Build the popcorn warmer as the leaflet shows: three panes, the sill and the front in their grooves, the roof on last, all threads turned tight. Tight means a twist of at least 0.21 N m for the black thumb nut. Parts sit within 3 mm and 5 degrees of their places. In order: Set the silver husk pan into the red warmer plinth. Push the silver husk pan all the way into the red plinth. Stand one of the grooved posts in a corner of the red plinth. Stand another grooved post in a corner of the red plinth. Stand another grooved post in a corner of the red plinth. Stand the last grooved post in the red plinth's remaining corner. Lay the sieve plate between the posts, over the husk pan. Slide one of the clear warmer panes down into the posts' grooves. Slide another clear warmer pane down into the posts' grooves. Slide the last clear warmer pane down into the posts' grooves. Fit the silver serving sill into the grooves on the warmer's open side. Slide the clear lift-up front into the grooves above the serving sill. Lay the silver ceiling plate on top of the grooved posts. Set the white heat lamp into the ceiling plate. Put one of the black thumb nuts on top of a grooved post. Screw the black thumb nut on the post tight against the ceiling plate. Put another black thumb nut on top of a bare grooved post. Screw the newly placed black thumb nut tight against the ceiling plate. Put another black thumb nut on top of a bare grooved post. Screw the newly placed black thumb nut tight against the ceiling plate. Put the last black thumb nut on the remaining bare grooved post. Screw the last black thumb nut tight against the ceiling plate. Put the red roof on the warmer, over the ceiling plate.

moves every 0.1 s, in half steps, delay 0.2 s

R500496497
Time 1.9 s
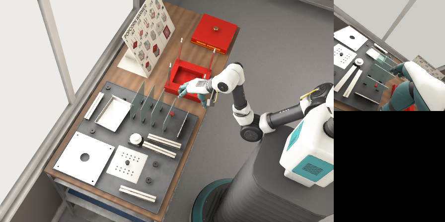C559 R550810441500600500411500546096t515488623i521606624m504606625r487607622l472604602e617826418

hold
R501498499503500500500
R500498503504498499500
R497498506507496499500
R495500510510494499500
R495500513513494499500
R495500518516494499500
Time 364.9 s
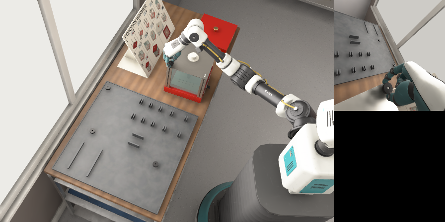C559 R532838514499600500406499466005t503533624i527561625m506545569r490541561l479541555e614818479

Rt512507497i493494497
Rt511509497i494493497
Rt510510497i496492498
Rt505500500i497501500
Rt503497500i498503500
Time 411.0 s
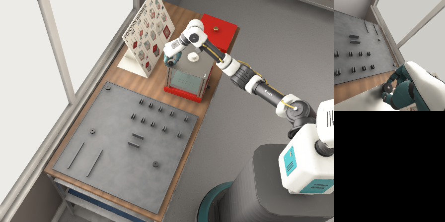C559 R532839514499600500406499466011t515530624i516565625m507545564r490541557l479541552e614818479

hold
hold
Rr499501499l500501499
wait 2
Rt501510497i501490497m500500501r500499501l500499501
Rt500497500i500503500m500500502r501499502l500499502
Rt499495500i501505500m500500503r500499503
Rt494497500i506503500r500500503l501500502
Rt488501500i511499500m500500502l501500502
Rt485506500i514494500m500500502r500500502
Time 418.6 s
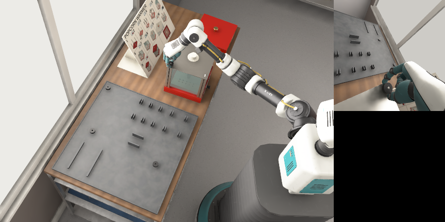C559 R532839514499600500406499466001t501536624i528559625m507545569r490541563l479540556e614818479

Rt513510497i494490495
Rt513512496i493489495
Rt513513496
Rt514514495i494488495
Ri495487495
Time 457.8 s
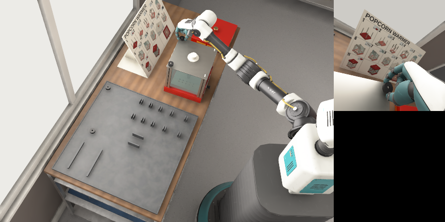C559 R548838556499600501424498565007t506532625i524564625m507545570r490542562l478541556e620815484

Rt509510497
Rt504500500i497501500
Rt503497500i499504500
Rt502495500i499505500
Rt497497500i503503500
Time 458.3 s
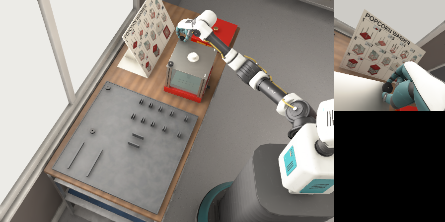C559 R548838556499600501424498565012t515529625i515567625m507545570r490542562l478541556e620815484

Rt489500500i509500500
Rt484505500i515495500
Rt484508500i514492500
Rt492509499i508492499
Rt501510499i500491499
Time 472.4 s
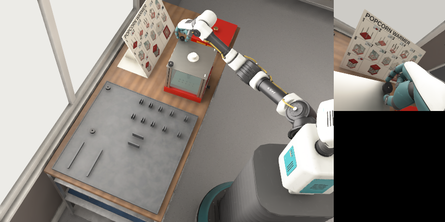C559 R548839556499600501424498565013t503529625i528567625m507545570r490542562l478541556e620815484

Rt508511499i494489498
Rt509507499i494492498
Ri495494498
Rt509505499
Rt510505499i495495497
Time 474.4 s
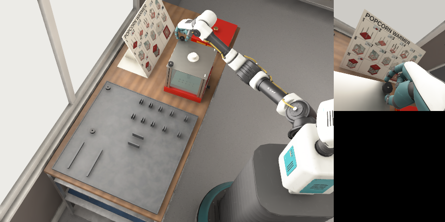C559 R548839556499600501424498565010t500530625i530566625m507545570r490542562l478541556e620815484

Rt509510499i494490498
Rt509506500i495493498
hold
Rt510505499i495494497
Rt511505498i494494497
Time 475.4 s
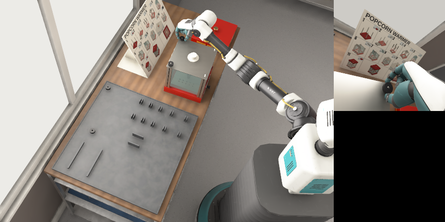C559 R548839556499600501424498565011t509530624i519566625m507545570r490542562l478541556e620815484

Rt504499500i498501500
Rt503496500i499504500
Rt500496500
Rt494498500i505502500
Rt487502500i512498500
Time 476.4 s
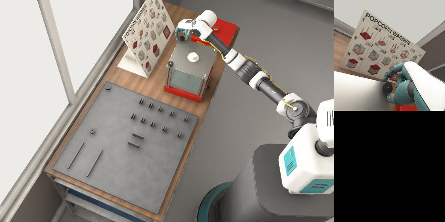C559 R548839556499600501424498565006t498533625i532562625m507545570r490542562l478541556e620815484

Rt509506500i495493498
Rt509505500i495494498
Rt510505499
Rt510505498i494494497
Rt511506498i493494497
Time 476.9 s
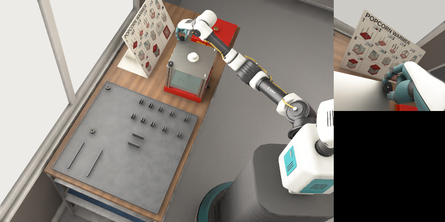C559 R548839556499600501424498565004t503535625i528561625m507545570r490542562l478541556e620815484

Rt511506498i492494497
Rt511507497i493493497
R504496496t510509497i494492497
Rt509510497i496491498
Rt504499500i497501500
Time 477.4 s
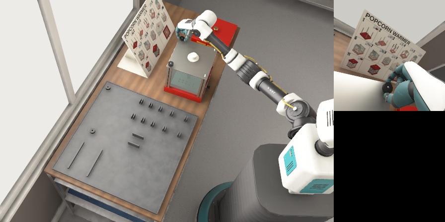C559 R548839556499600501424498565010t512530624i518566625m507545570r490542562l478541556e620815484

Rt503496500i499503500
Rt501495500i499504500
Rt497496500i503503500
Rt489500500i509500500
Rt484505500i515496500
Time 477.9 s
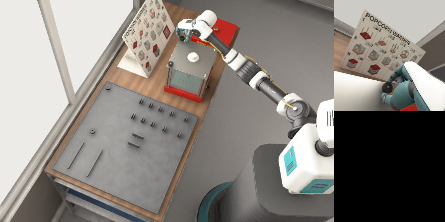C559 R548839556499600501424498565017t516526624i515570625m507545570r490542562l478541556e620815484

Rt485508500i515492500
Rt492509500i508492500
Rt501510500i500491499
Rt507511499i494490498
Rt509510498i494490497
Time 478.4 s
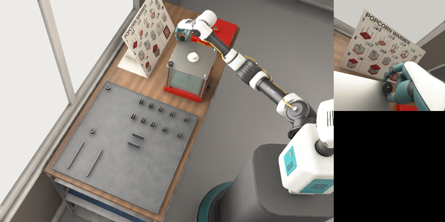C559 R548839556499600501424498565004t499535625i531561625m507545570r490542562l478541556e620815484

Rt509505499i495493498
Ri495494498
Rt510504499i494495497
Rt511505498i494495497
Rt512506498i493494497
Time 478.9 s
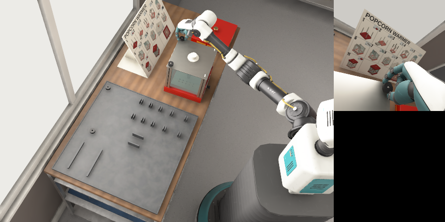C559 R548839556499600501424498565004t502535624i527562625m507545570r490542562l478541556e620815484

Rt512507498i493493498
Rt511508498i493492498
Rt510510497
Rt508510497
Rt504498499i498502499
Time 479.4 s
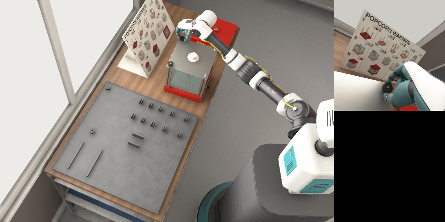C559 R548839556499600501424498565011t513530625i517567626m507545570r490542562l478541556e620815484

Rt502495499i498504499
Rt499496500i500504500
Rt493498500i507502500
Rt486503500i513497500
Rt484507500i516493500
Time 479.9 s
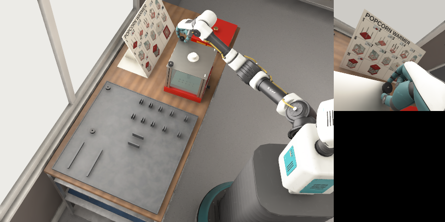C559 R548839556499600501424498565018t514526624i517571625m507545570r490542562l478541556e620815484

Rt488509500i510492500
Rt497509500i503492499
Rt505511499i496490498
Rt509511499i494490498
Rt509506500i495492499
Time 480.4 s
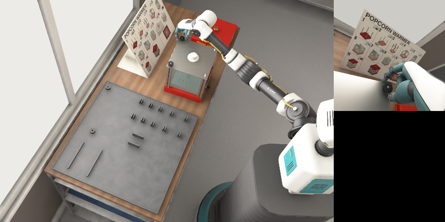C559 R548839556499600501424498565002t500536624i531561625m507545570r490542562l478541556e620815484

Ri495493498
Rt510505499i495494497
Rt511505499i494494497
Rt512505498i493494497
Rt512506497i492493497
Rt512508497i492492497
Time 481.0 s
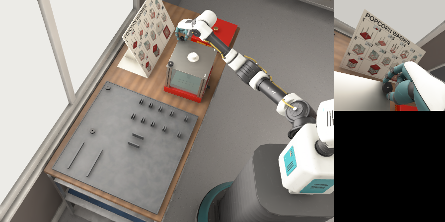C559 R548839556499600501424498565006t504533625i526563625m507545570r490542562l478541556e620815484

Rt511509497i494491497
Rt510511497
Rt505500500i498500500
Rt503497500i499503500
Rt501496500i500504500
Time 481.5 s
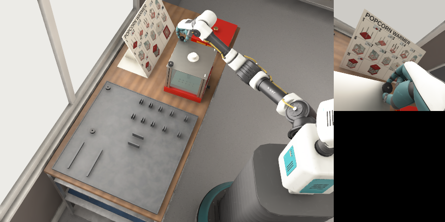C559 R548839556499600501424498565012t515529625i515567625m507545570r490542562l478541556e620815484

Rt496497500i504502500
Rt488501500i510499500
Rt484506500i515494500
Rt485508499i514492499
Rt494509499i507492499
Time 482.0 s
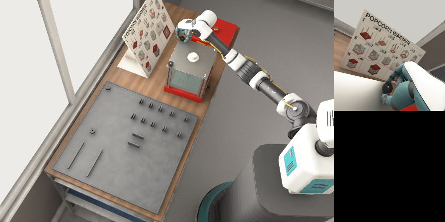C559 R548839556499600501424498565017t509526625i522570625m507545570r490542562l478541556e620815484

Rt502510499i498491498
Rt508511499i494490498
Rt509507500
Rt509505500i495493499
Rt510505500i495494498
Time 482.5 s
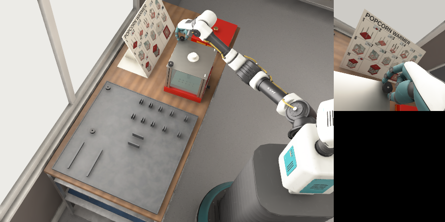C559 R548839556499600501424498565001t500537624i530560625m507545570r490542562l478541556e620815484

Rt510505499i494494498
Rt510505498i493494497
Rt511506498i493494497
Rt512507497i493493497
Rt511509497i494492497
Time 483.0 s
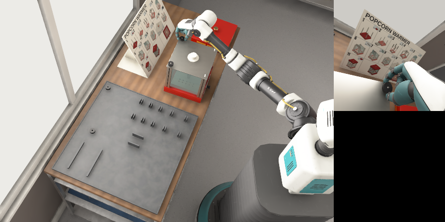C559 R548839556499600501424498565007t506532625i524564626m507545570r490542562l478541556e620815484

Rt509509497i495491497
Rt504499500i496500500
Rt502497500i498503500
Rt501495500i499505500
Rt498496500i502503500
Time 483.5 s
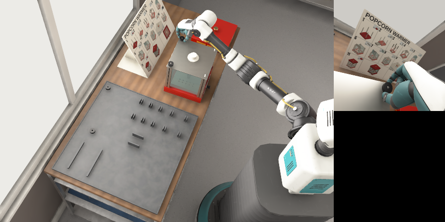C559 R548839556499600501424498565012t515529624i515567625m507545570r490542562l478541556e620815484

Rt491499500i508501500
Rt485504500i514496500
Rt484508500i515493500
Rt491509500i510492500
Rt500510499i502491499
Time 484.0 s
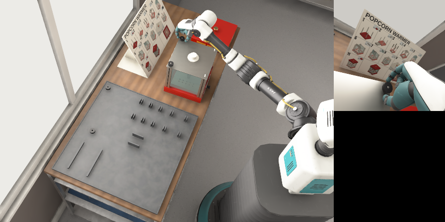C559 R548839556499600501424498565015t504527625i525569625m507545570r490542562l478541556e620815484

Rt507511499i496490498
Rt508510498i493490497
Rt509505500i495493498
Ri495494498
Rt510504499i495495498
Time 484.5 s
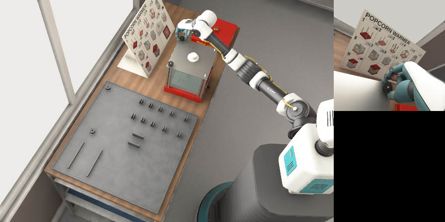C559 R548839556499600501424498565000t501537624i529560625m507545570r490542562l478541556e620815484

Rt511505498i494495497
Rt512505498i493494497
Rt512506497i493493497
Rt511508498i493492498
Rt510509497i494491497
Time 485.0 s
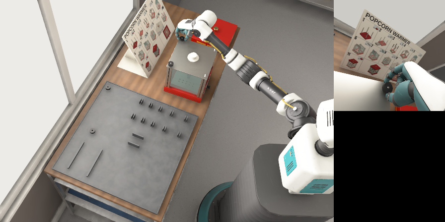C559 R548839556499600501424498565008t507532624i523564625m507545570r490542562l478541556e620815484

Rt509510497
Rt504499500i498501500
Rt502496500i499504500
Rt500496500i500504500
Rt494497500i506502500
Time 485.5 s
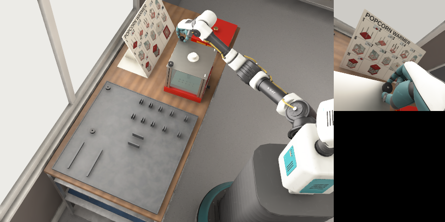C559 R548839556499600501424498565013t516529625i515568625m507545570r490542562l478541556e620815484

Rt487502500i512498500
R503498497t483506500i515494500
Rt487509500i512492500
Rt496509499i505492499
Rt504511499i498491498
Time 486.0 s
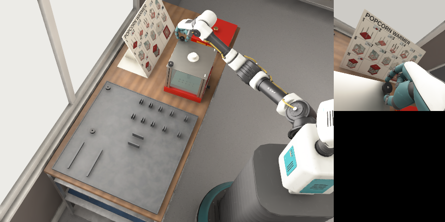C559 R548839556499600501424498565012t502529625i528567625m507545570r490542562l478541556e620815484

Rt509511499i494490498
Rt509506500
Ri495493498
Rt509505499i494493497
Rt510505498i493494497
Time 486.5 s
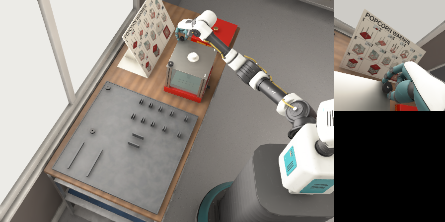C559 R548839556499600501424498565003t501536625i529561626m507545570r490542562l478541556e620815484

Rt512505498i493494497
R504496496t512507498i493494497
Rt512508497i493492497
Rt512509497i494491497
Rt511510497
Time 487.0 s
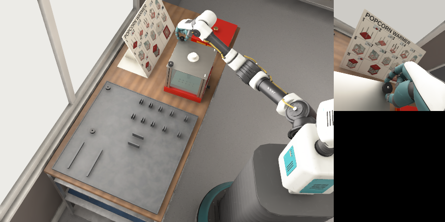C559 R548839556499600501424498565010t507531624i521566625m507545570r490542562l478541556e620815484

Rt506499500i498500500
Rt504497500i499503500
Rt502495500i499504500
Rt498497500i503502500
Rt490500500i509500500
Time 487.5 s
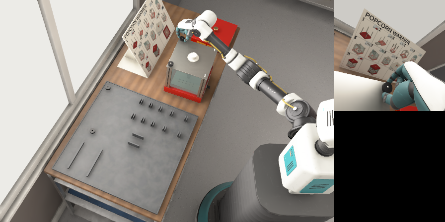C559 R548839556499600501424498565015t516528624i515569625m507545570r490542562l478541556e620815484

Rt484505500i514495500
Rt484508500i514492500
Rt491509500i508492500
Rt501510500i500491499
Rt508511499i495490498
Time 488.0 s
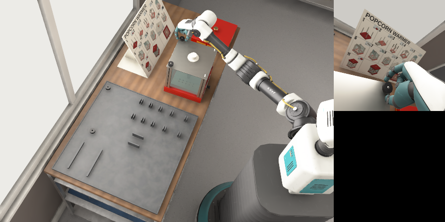C559 R548839556499600501424498565010t499531625i531565626m507545570r490542562l478541556e620815484

Rt509510499i494490497
Rt509505499i495493498
Ri495494498
Rt510504499i495494497
Rt510505499i494494497
